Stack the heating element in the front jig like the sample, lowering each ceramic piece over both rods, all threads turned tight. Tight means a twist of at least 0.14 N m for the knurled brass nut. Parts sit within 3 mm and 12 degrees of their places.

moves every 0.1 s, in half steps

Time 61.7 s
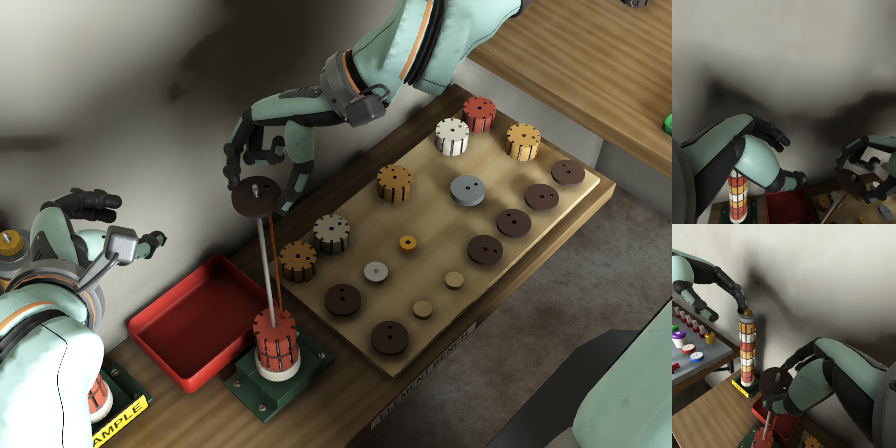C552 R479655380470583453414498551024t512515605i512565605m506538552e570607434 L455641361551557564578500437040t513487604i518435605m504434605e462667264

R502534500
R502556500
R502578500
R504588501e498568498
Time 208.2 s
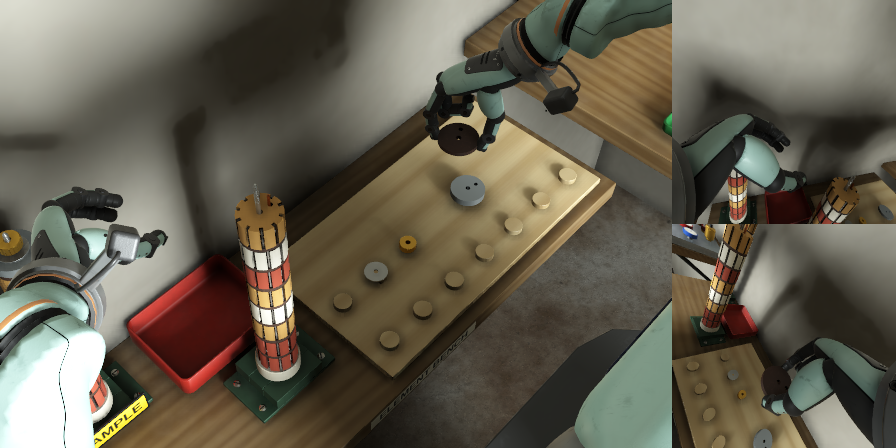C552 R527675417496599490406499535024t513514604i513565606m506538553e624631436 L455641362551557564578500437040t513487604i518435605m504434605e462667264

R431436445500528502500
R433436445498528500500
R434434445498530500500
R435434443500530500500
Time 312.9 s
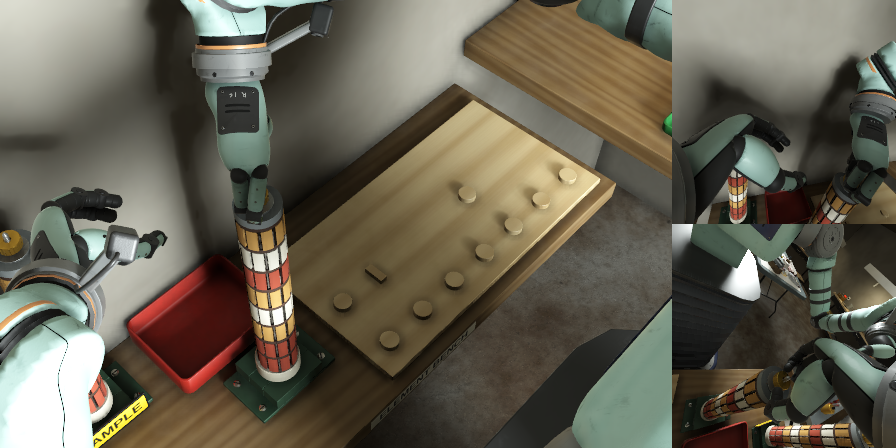C552 R478656379500600500503500400015t514520591i514559591m505536562e545617417 L455641361551557564578500437040t513487604i518435605m504434605e462667264

hold
hold
hold
hold
hold
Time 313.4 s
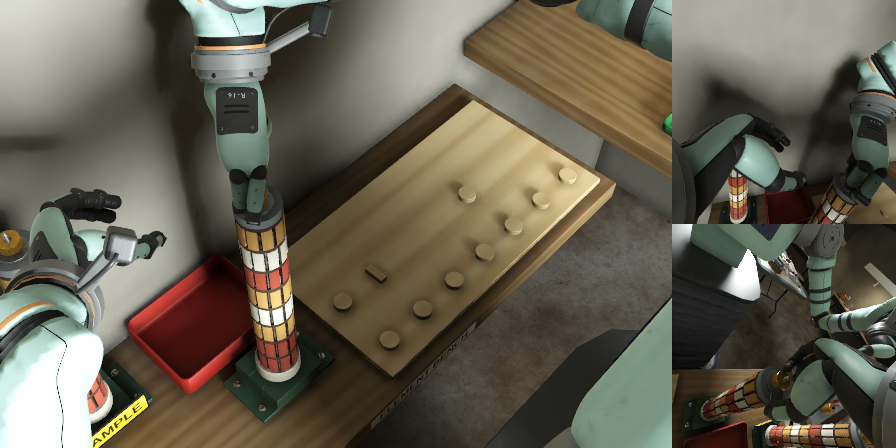C552 R478656379500600500502500400015t514520591i514559591m505536562e545617417 L455641361551557564578500437040t513487604i518435605m504434605e462667264

R502498500
hold
R502496498
hold
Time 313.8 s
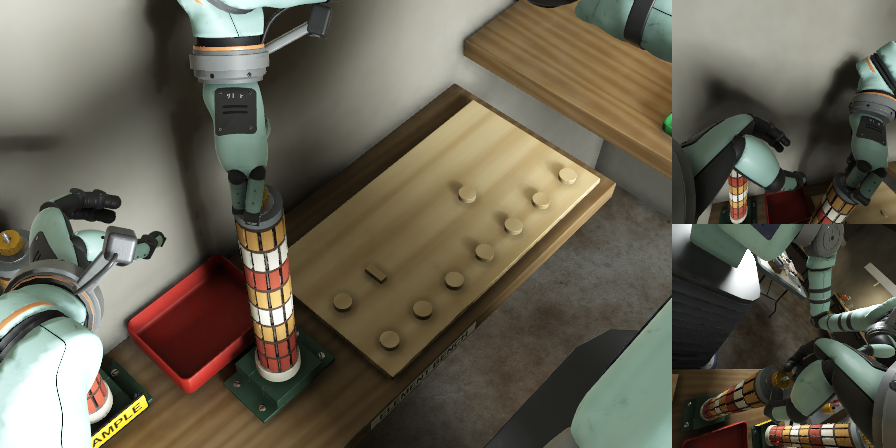C552 R478656379500600500502500400015t514520591i514559591m505536562e545617417 L455641361551557564578500437040t513487604i518435605m504434605e462667264

hold
hold
Rt501505500i500495500
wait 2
Rt500499500i501495500
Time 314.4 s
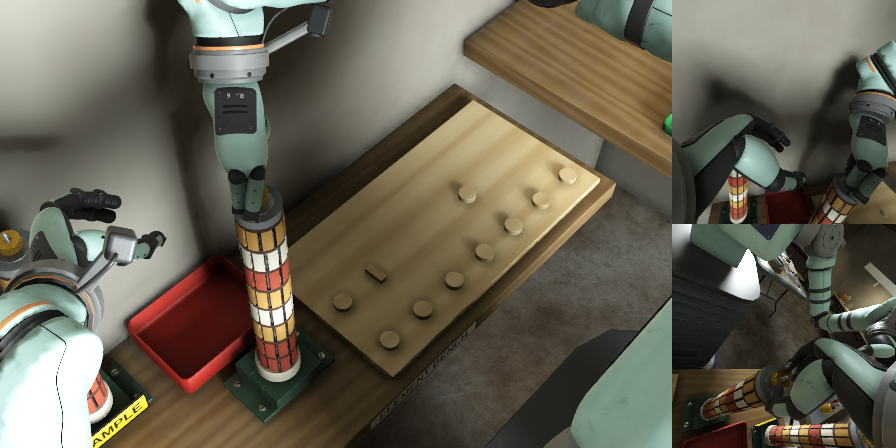C552 R478656379500600500502500400009t514523591i515554592m505536562e545617417 L455641361551557564578500437040t513487604i518435605m504434605e462667264

Rt500498500i500499500
Rt500504497i501494497m500500499
Rt501512495i502489494m501500497
Rt502516492i503485491
R504498501500516500500t502514494i503486492m500500497
R504498501500546500500t502516493i503484491m500500497
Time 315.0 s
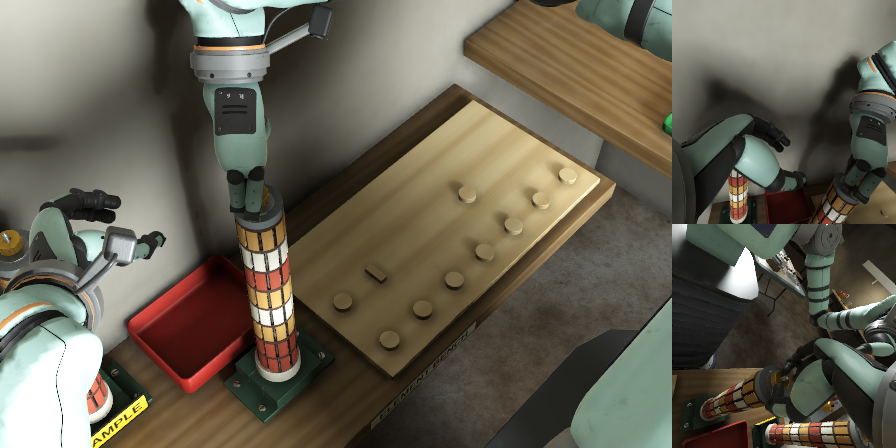C552 R478656379500600500497500400008t514524590i516553591m506536559e546617418 L455641361551557564578500437040t513487604i518435605m504434605e462667264

R504498501500566500500
R504498502500572502500m500500497
R502498502498556502500t507516492
R500498500498528502500
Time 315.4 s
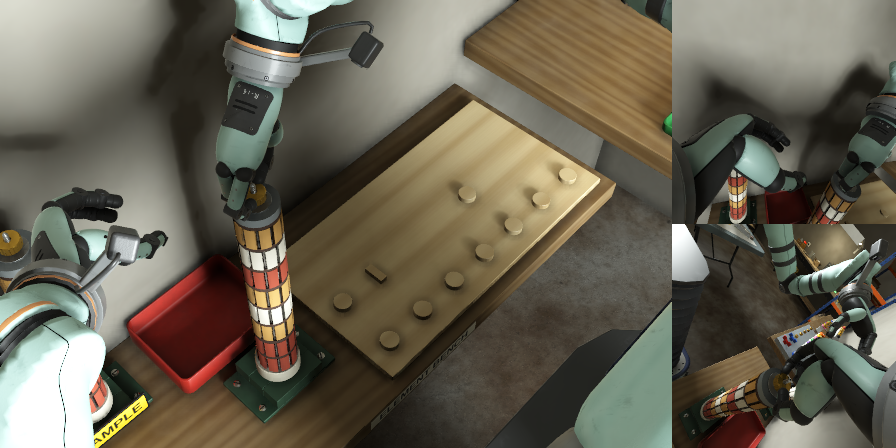C552 R478655379500600500452500412007t506525590i515553592m505536556e555616425 L455641361551557564578500437040t513487604i518435605m504434605e462667264

Rt511516491m500500498
R502498500500502500500
hold
Rt507509497i501491496
Rt499500500i500499500m500500501
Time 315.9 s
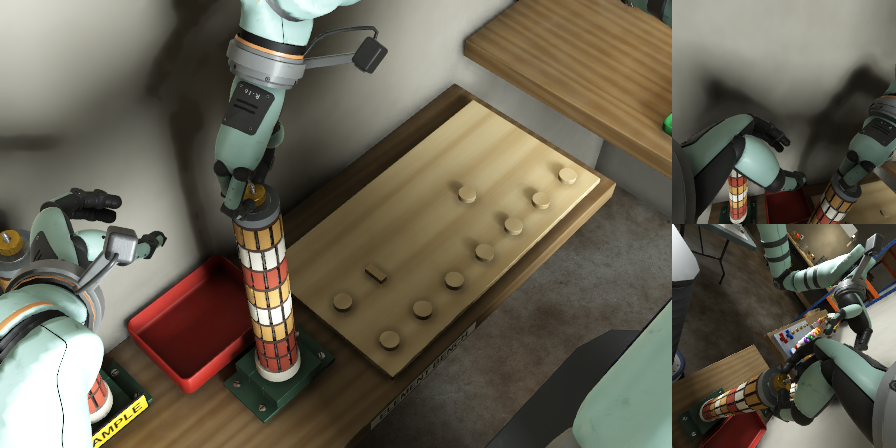C552 R478655379500600500450500413007t506525590i516553592m505536554e555616426 L455641361551557564578500437040t513487604i518435605m504434605e462667264

Rt500499500i500501500
Rt500498500i500502500
Rt501497500i500503500
R502498500t500497500i500503500
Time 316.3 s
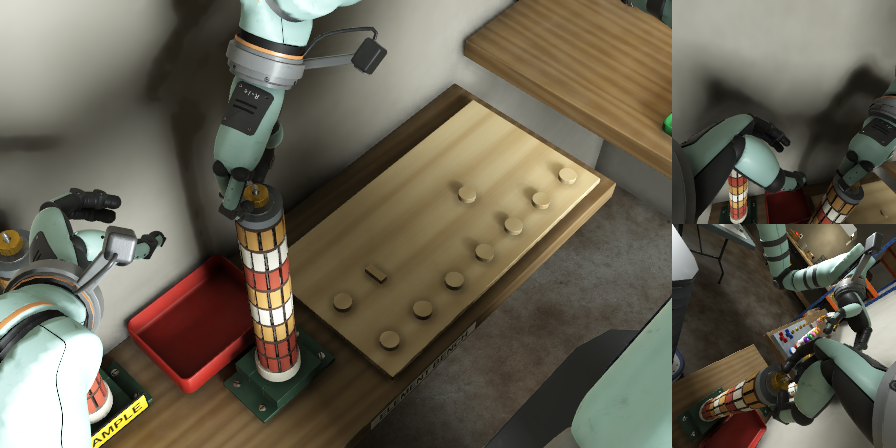C552 R478656379500600500449500414011t506522590i516555592m505536555e555616426 L455641361551557564578500437040t513487604i518435605m504434605e462667264

Rt503495500i499506500m500500503
Rt505496500m500500505
Rt506497500i498503499m500500505
Rt505499500m500500504
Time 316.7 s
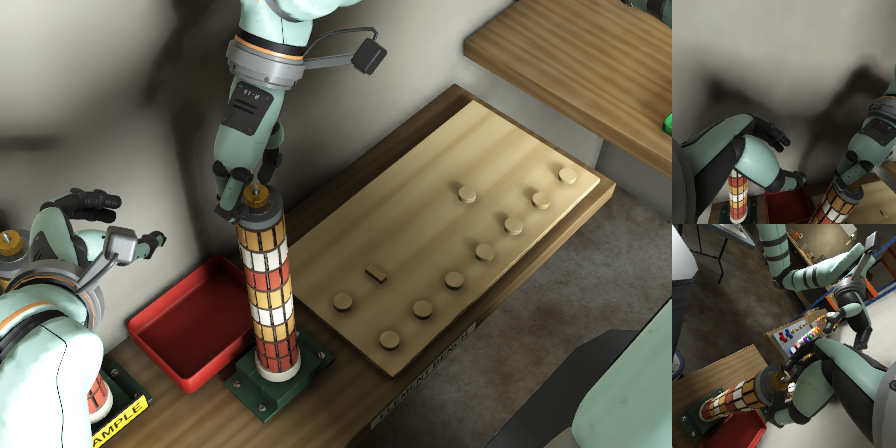C552 R478656379500600500449500414018t511518590i514560592m505536560e555616426 L455641361551557564578500437040t513487604i518435605m504434605e462667264

Rm500500503
Rt502500500
hold
hold
R504472501t500497500i499503500 L511494479
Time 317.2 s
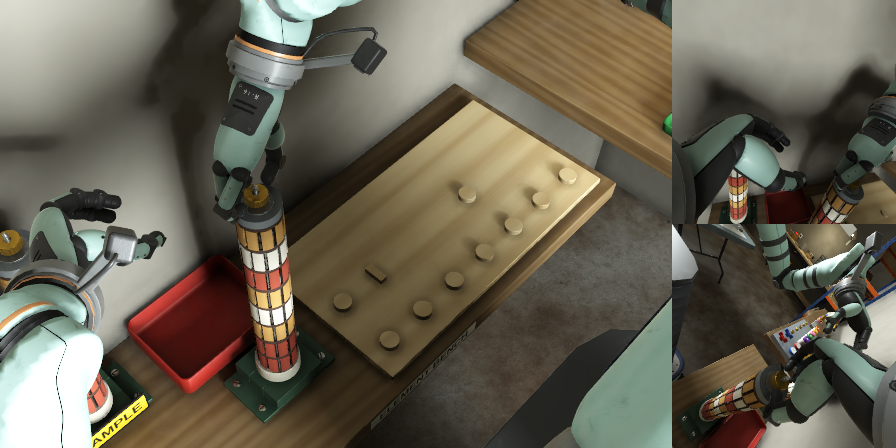C552 R478655379500600500449500414018t513518590i514560591m505536562e555616426 L455641361551557564578500437040t513487604i518435605m504434605e462667264

R510446501 L518490454
R538440503i500503500 L523488430
R569446509 L527488419e525498431
R591462514 L524488437e523500448
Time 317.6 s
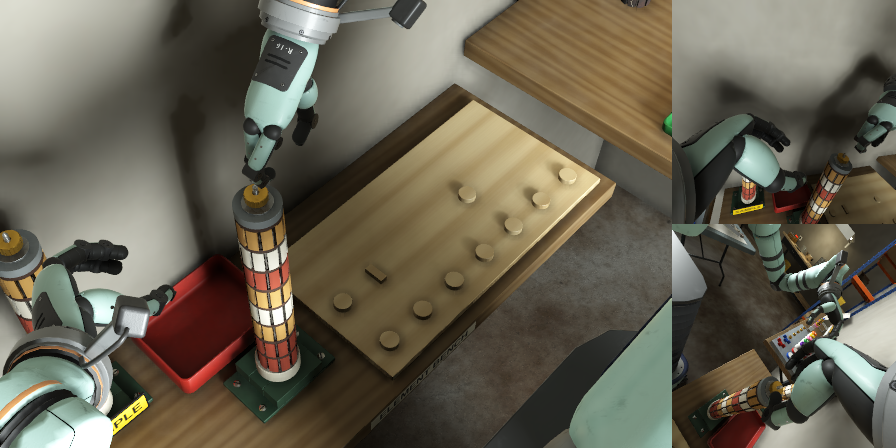C552 R487643381499600500449500414022t513515590i514564591m505536562e562609430 L459639345551557565578501438040t513487604i518435605m504434605e466666251

R599480517 L517492462
R579490516 L510494483
R551494511
R526498503
